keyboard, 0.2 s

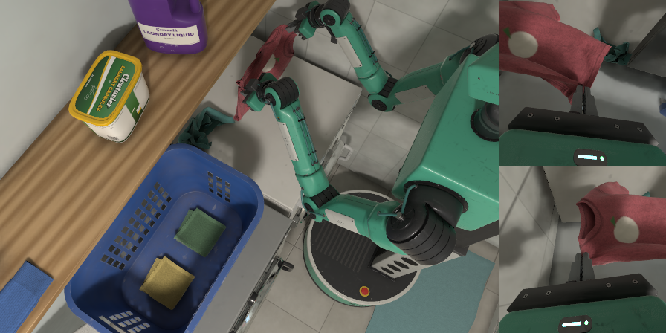R 119 1084 931, -57 75 35, -40 12 -91, 2. L -31 1083 679, -50 72 48, -56 16 -82, 3. Base. Camera 1403, -2 93 36, 100 2 0

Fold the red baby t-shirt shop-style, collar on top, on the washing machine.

R> x2 L> x3
